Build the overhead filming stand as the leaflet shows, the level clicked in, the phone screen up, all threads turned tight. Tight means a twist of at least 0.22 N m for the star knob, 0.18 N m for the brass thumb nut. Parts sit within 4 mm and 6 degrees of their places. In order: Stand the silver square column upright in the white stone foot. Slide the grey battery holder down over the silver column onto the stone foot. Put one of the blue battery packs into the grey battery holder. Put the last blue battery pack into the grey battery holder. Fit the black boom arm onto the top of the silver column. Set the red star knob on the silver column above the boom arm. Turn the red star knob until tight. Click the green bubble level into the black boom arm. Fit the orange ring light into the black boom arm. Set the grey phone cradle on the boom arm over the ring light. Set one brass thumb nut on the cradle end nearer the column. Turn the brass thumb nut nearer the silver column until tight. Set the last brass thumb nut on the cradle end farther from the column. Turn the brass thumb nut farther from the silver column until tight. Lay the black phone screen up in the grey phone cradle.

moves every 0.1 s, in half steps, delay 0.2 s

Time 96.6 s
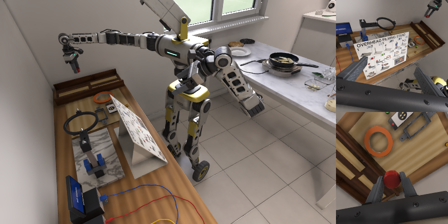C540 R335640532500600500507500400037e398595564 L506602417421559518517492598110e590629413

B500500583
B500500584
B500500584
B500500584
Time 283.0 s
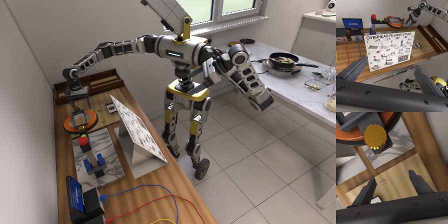C540 R363668465505597478403500476077e393607541 L517602416420559509506492600110e600629421

R508570577469478486500
R512562583469480484500
R520550590469484484500
R530536597471488485500
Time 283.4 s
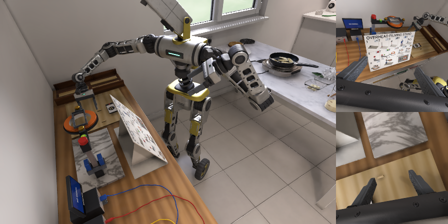C540 R364683480518590461409500458077e396612556 L517602416420559509506492600110e600629421

R540516600476492489500
R547500598482496491500
R555498595486500491500
R553506588488500491500
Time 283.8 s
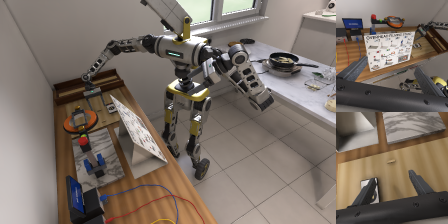C540 R369691498530579447413500451077e401612571 L517602416420559509506492600110e600629421

R539520561491500495500
R520528533
R507522511
R501510503
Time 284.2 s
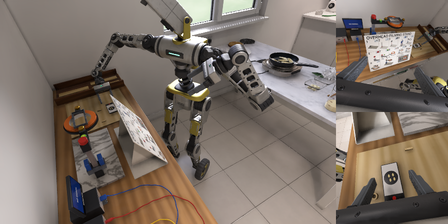C540 R380693519534572439413500451077e405604581 L517602416420559509506492600110e600629421

hold
hold
R505510493
R507522486498500499500
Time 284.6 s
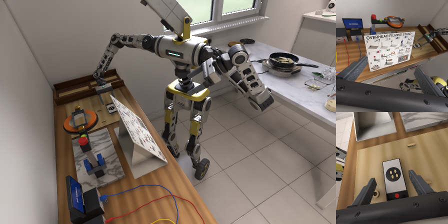C540 R381696520535571439413500451077e405605580 L517602416420559509506492600110e600629421

R511534483
R511540483
R509536488
R502528494
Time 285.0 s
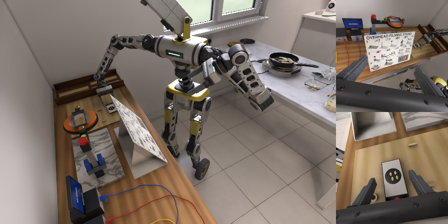C540 R382700518535571438413500450077e404608578 L517602416420559509506492600110e600629421

hold
hold
R499500502
R500500500502500501460
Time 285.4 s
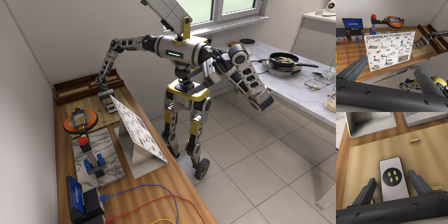C540 R383706516535570438413500450077e403612576 L517602416420559509506492600110e600629421

R500500500500500500460
R500500500500500500460
R500500500500500500490
R500494500500500500490
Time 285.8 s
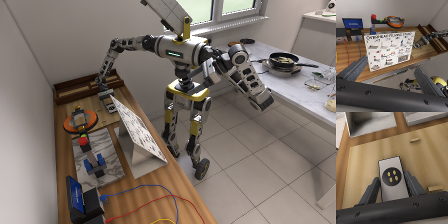C540 R383706516535571439413500450058e403612576 L517602416420559509506492600110e600629421

R500486500500500500490
R497464486500498500500
R492440463500496500500
R485424443500492500500
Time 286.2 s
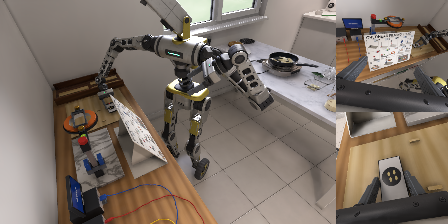C540 R383705516535571439413500451058e404611576 L517602416420559509506492600110e600629421

R480420427498490499500
R479422420498490499500
R480424416500490500500
R484424417500490500500
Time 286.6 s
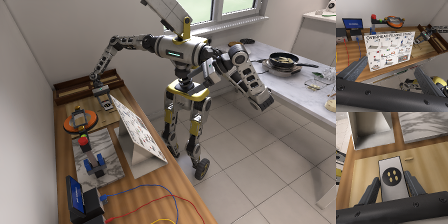C540 R380690505538571441416500446058e403608576 L517602416420559509506492600110e600629421

R491422416498492499500e480502456
R498420418
R506416421498498499500
R515416425
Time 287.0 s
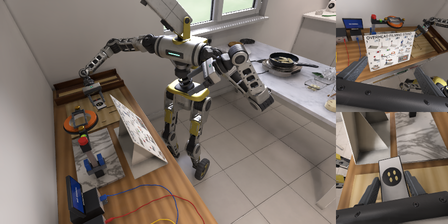C540 R377674488542571443420500440058e400610569 L517602416420559509506492600110e600629421

R521416425500502500500
R526416424500506500500
R530418424498506499500
R532426418498508499500
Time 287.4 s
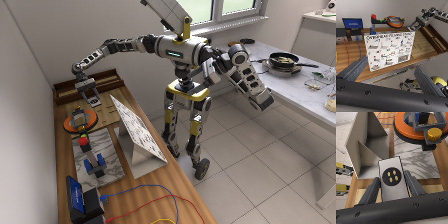C540 R380656471543571443420500440058e397608561 L517602416420559509506492600110e600629421

R533438412498510499500
R532458403498512499500
R530484396498514499500
R523506408500514500500
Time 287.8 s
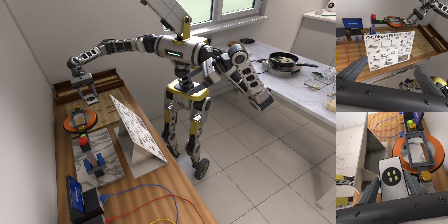C540 R385642456540570441417500444058e394607552 L517602416420559509506492600110e600629421

R513516435500510500500e499500451
R504514465
R500508487498502499500
hold
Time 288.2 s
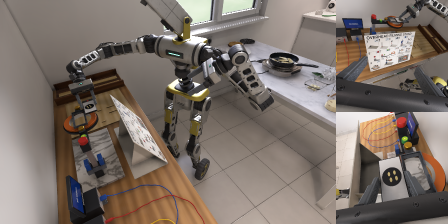C540 R391640435534570437412500452058e393607538 L517602416420559509506492600110e600629421

hold
hold
R488502491503500499500
R475504482505500498500
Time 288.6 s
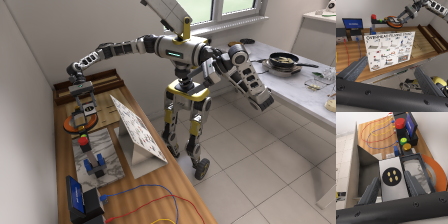C540 R391641433534570437412500453058e393607537 L517602416420559509506492600110e600629421

R462504471508500495500
R455506466508502495500
R459510468508502496500
R467516475505502498500
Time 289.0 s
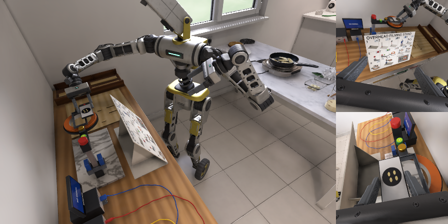C540 R386642430535571439412504453058e394607530 L517602416420559509506492600110e600629421

R480518486503500499500
R491518495
R498512499
R501506498
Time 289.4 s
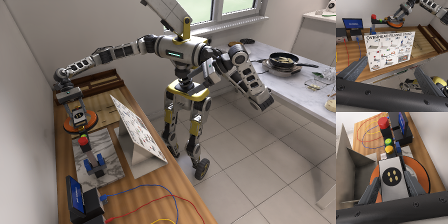C540 R379645424537572442412508454058e397607518 L517602416420559509506492600110e601629421

R500500494
R499500491499500502500
R498502493497500508500
R499506497493500512500
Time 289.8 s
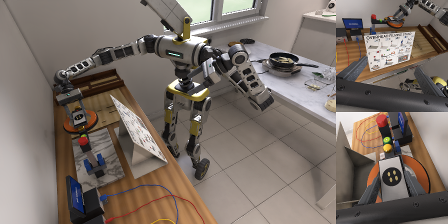C540 R379647424537573442412508454058e397608517 L517602416420559509506492600110e600629421

R502506501491500507500
R502506501493500502500
R500504500494500498500
R499504502
